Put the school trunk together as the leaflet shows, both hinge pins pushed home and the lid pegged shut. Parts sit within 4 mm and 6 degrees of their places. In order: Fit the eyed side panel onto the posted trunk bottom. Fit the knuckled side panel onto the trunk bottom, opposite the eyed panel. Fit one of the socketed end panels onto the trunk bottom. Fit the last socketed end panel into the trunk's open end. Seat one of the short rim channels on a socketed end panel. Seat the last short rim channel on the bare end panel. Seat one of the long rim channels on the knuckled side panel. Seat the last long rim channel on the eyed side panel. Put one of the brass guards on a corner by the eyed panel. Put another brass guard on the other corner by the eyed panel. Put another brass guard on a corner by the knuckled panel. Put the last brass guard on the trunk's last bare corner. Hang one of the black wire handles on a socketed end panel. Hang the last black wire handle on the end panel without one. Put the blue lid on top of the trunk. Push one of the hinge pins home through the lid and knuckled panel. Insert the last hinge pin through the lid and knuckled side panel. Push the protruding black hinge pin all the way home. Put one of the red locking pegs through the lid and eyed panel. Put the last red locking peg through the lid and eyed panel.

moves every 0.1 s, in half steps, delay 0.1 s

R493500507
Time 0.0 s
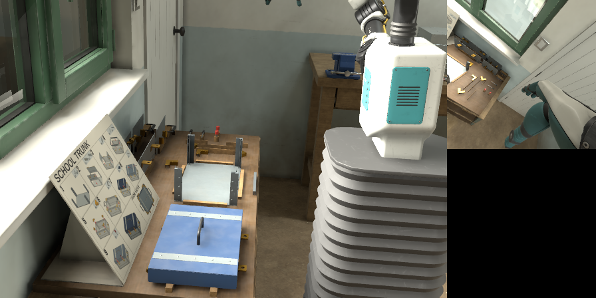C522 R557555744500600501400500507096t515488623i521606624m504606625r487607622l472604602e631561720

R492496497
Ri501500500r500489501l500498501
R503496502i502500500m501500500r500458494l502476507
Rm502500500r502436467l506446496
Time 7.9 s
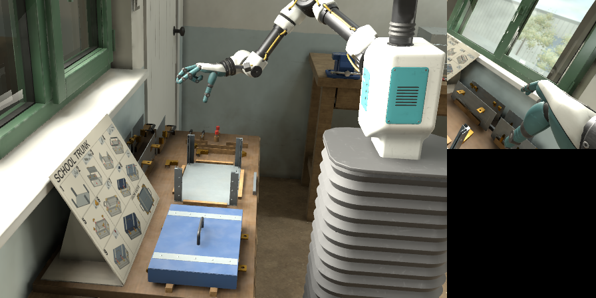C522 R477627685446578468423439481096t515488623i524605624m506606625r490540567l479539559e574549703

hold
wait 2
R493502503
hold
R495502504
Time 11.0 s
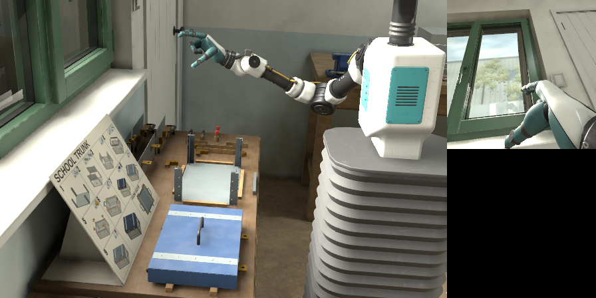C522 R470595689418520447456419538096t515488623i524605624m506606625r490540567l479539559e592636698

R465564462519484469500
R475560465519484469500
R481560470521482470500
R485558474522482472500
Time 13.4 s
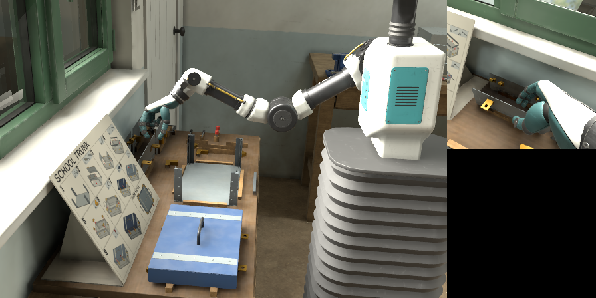C522 R448654637495593464400497506027t515525624i524567626m506567625r490540567l479539559e550631642

R491516488t500501500i500499500m500499500r500500499
R494508494502500497500t500501500
R496506500501500498500i500502500
hold
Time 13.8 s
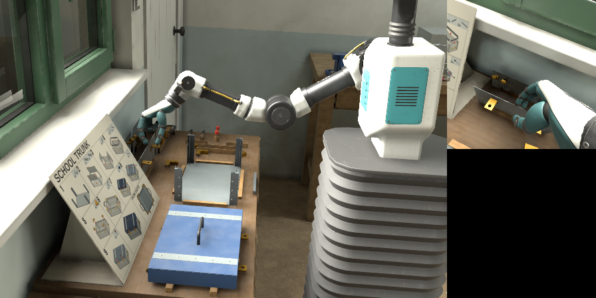C522 R447656635498594466400500506023t515528624i524565626m506566625r490540566l479539559e548629640

hold
hold
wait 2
R499504502
hold
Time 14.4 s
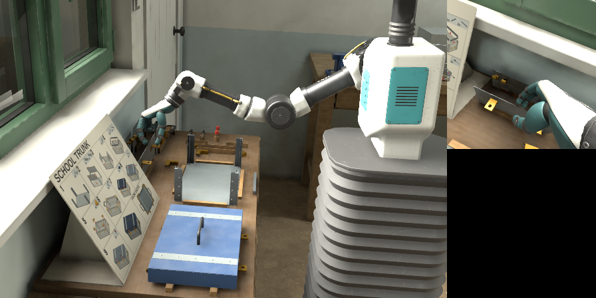C522 R447656635498594466400500506024t515527624i523566625m506566625r490540566l479539559e548629640

hold
hold
R482508496500502500500t500504500i500496500m500496500
R469512490500504500500t501510498i500496499m500495498r500500499l500500499
R470526491t500503500i500497500m500497500r500501500l500500501
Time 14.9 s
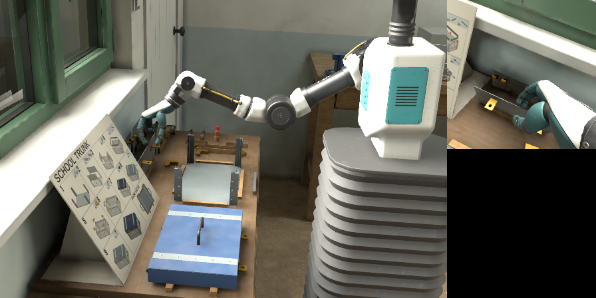C522 R447657634498594466400500506023t515528624i523565625m506565625r490540566l479539559e548628640

R485540498t501512497i499494499m500494498r500501499l500500499
R496546502t499497501i500501501m500501501r500500501l500500501
R498536503t501510497i500495498m500495498r500500499l500501499
R496520502t499494501i501502500m500503501r500500501l500500501
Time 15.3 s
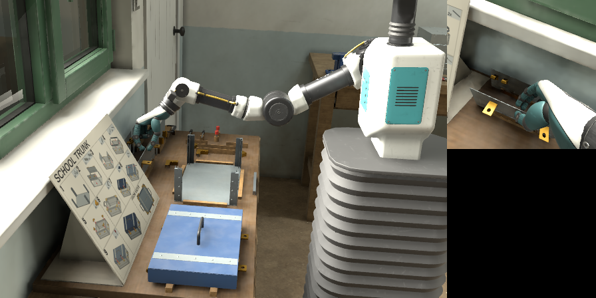C522 R444662633498594466400500508007t516537623i523560625m506559624r490540565l479539559e546626639

Rt500495501
Ri500503501
hold
hold
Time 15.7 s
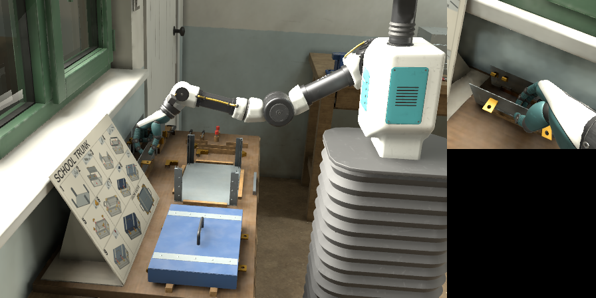C522 R443665633497594466400500508015t515532624i524561625m506562625r490540566l478539560e547626639

hold
R496506502t500503500i500498500m500497500
R498508503t500505500i500497500m500496500
R498510503i500496500m500495500
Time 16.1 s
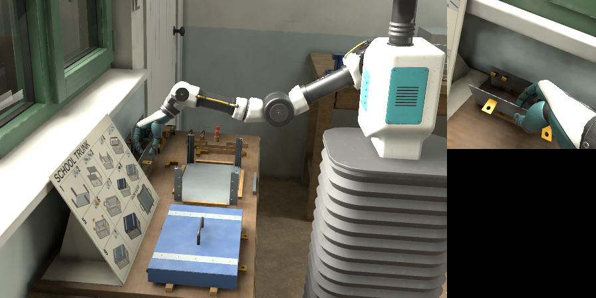C522 R443665633497594466400500508014t515533624i523561625m506561625r490540566l478539560e547626639

Rt500504500i500496500m500495500
R497506501t500504500i500496500m500495500
Ri500496500m500495500
Rt499504500i500496500m500495500
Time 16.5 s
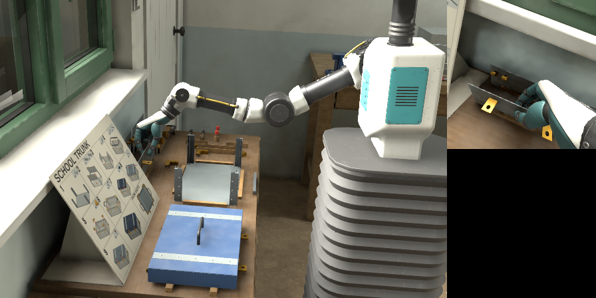C522 R444665633497594466400500508003t516538624i523556625m506555625r490540566l478539560e547626639

R496504502t499504500i500496500m500501500
Rt499500500m500499499
Rt501506498i499498499m500496498r500500499l501500499
Rt502512495i499496498m500492497r500500497l501500497
Rt502517493i498494497m499491496
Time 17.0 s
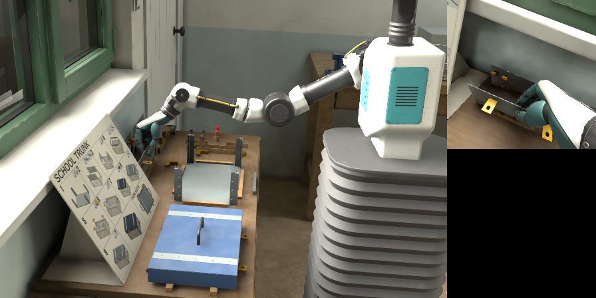C522 R444665633497594466400500508000t515539625i524553625m506554625r490540566l479539560e547626639

Rr500500497l501500497
Rt502516494i499493497m499491496r500500497l501501497
Ri499493497r500500497
Rr500500497l500500498
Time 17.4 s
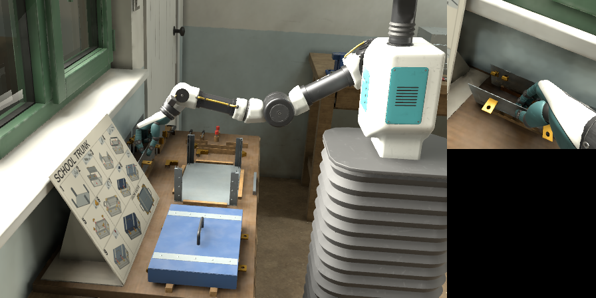C522 R444666633497594466400500508000t515541624i523553625m506553625r490540562l479539555e547626639

Rt502511496r500498498l501498499
Rt503517493
Rr500498499
hold
hold
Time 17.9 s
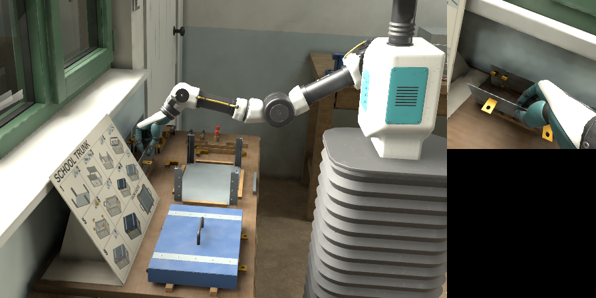C522 R444666633497594466400500508000t515540624i524552625m507552625r491538560l480538554e547626639

Rm499492496
hold
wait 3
R496490502
R498474503
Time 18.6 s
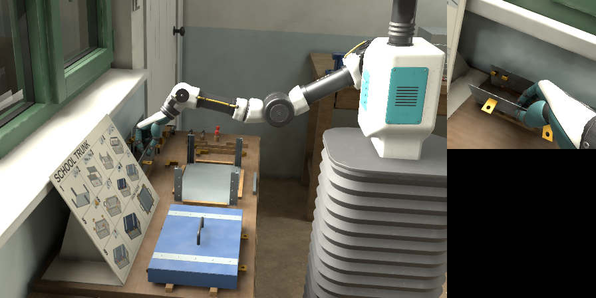C522 R444666633497594466400500508000t515540624i524552625m506553625r491538560l480538554e547626639

R498460503
R505462508500502500500
R517472525499504502500
R535484546499508502500
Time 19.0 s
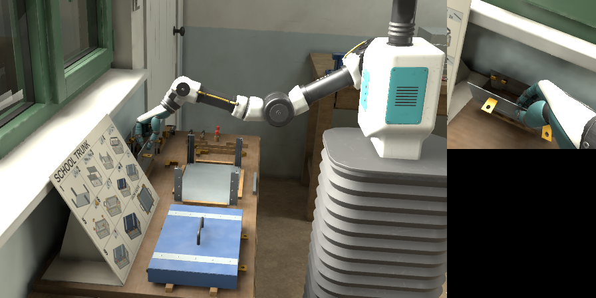C522 R444659633497594466400500508000t515540624i524552625m506553626r491538560l480538554e547626639

R552486568501514503500
R562482579501516503500
R565480585501520503500
R565480585501520503500
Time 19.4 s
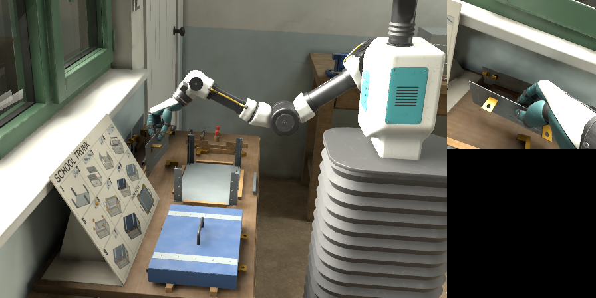C522 R453655644492594467401497516000t515541624i524553625m506553625r491538560l480538554e554636644

R560482577502520504500
R552484568502518504500
R538490552501514503500
R528494539499510502500
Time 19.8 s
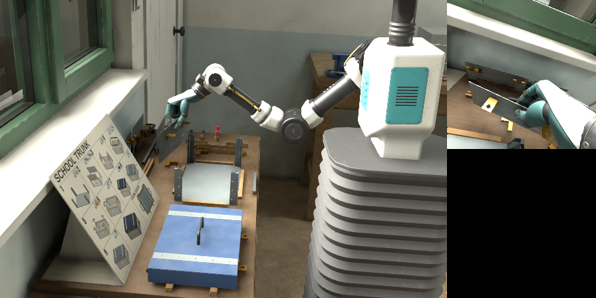C522 R465651659485594470404494529000t515541624i524553625m506553625r491538560l480538554e564645652

R514498523500506500500
hold
hold
hold
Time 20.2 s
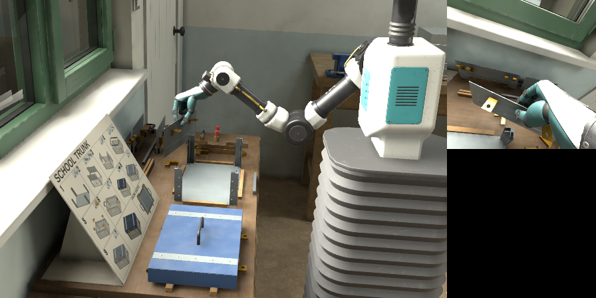C522 R469650663482594471406493534000t515541624i524553625m506553625r491538560l480538554e567647656

R498496503
R498480503e499482478
R498460503e501462479
R496446502e500446477
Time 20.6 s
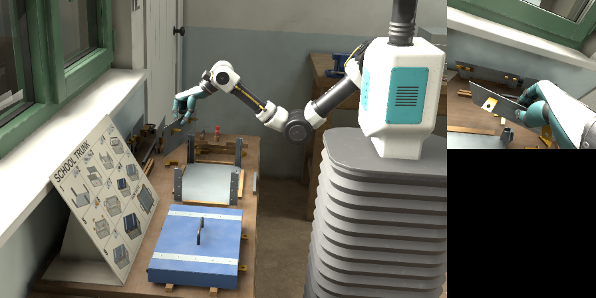C522 R469649663483594471406494534000t515541624i524553625m506553625r491538560l480538554e567646656

R499452502500500500500e502448478
R498464503e505454477
R498482503e505468477
hold
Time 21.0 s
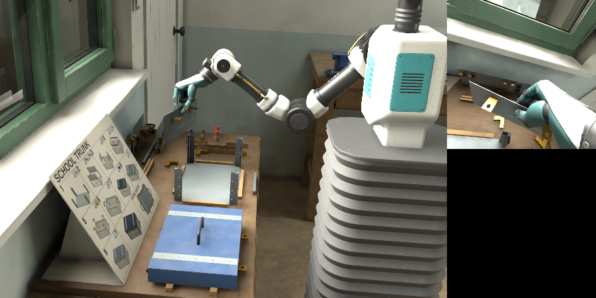C522 R469639663482594471406493534000t515541624i524553625m506553625r491538560l480538554e567635656

hold
hold
hold
hold
